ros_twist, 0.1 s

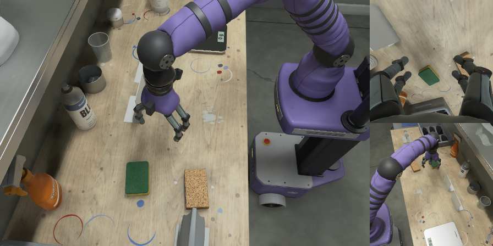R 553 314 1043, 3 5 -100, -92 39 -1, 92, tips 18 -54 146, 18 54 147, -18 54 147, -18 -54 147. Camera 447 682 1665, 6 -52 -85, -99 -11 -1

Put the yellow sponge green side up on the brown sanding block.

twist: {linear: {x: 0.090, y: 0.171, z: -0.074}, angular: {x: 0.01, y: 0.02, z: 0.62}}
gripper: {position: 0.092}
thumb: {thumb_x: 0.000, thumb_y: 0.000, thumb_z: 0.000}
index: {index_x: 0.000, index_y: 0.000, index_z: 0.000}
middle: {middle_x: 0.000, middle_y: 0.000, middle_z: 0.000}
ring: {ring_x: 0.000, ring_y: 0.000, ring_z: 0.000}
